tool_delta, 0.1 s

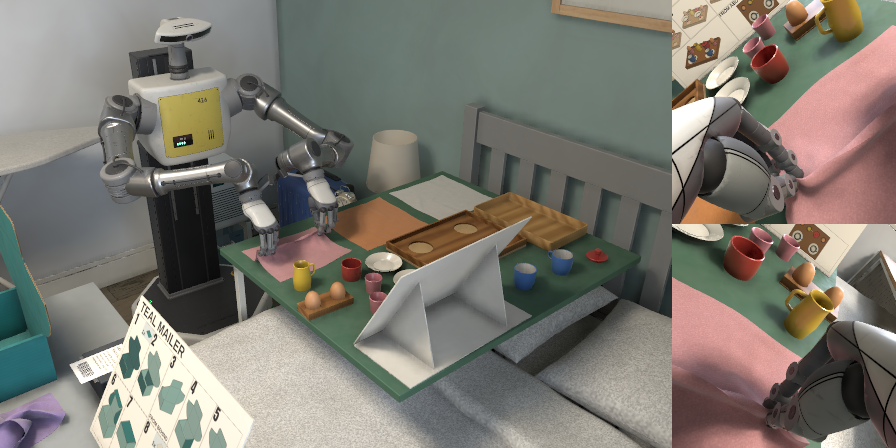R -202 940 1624, -2 100 2, 55 3 -84, 0, tips 18 45 135, 26 54 136, 4 52 135, -11 51 132. L -57 939 1750, -3 100 4, -56 -5 83, 0, tips 19 -54 130, 28 -62 136, 6 -60 135, -11 -54 132. Base. Camera 978, -1 47 88, 100 1 0

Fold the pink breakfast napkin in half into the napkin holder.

R500500488t506542477i492476487m501489493r500500500 L500501488500500500500t503473484i494524489m500511495r500500500
